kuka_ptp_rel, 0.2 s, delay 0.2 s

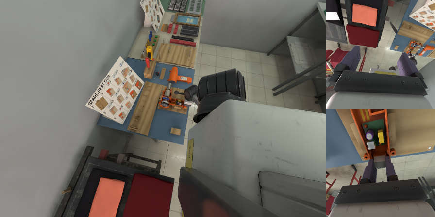R joints -36 -10 50 120 21 -89 135, 48 -438 924, 0 0 -100, -5 -100 0, 25. L joints 124 32 -94 101 121 -98 70, 454 118 1521, 0 0 -100, 0 -100 0, 94. Torso joints 588. Base. Head -80 69. Camera 170 -55 1712, 6 -36 -93, -98 -17 0

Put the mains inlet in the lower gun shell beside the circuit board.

R: PTP_REL {A1 0.15, A2 -0.03, A3 -0.09, A4 -0.55, A5 -0.16, A6 0.46, A7 -0.13}
R: GRIP(0.0)
